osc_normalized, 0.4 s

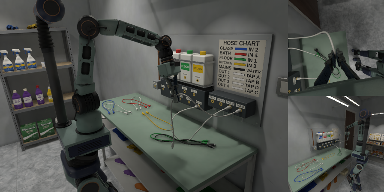R 414 -242 364, 4 -30 -95, -99 -13 0, 4. Base. Camera -195 -960 700, 48 82 -32, 85 -52 -6

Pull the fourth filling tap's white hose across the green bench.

[0.000, 0.000, 0.000, 0.000, 0.000, 0.000, 0.99, 0.000, 0.000, 0.000]
